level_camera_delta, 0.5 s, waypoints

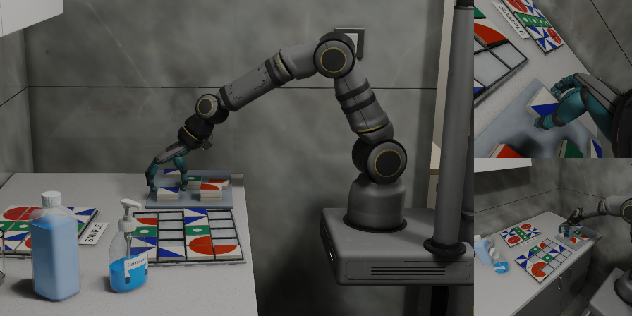R -160 541 1637, 0 100 0, -100 0 -3, 59, tips 13 3 105, 17 75 105, 3 75 105. Base. Camera 1490, 0 27 96, 100 -1 0

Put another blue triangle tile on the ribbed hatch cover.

R500506500500500500494t500504500i500495500m500495500 B500500500
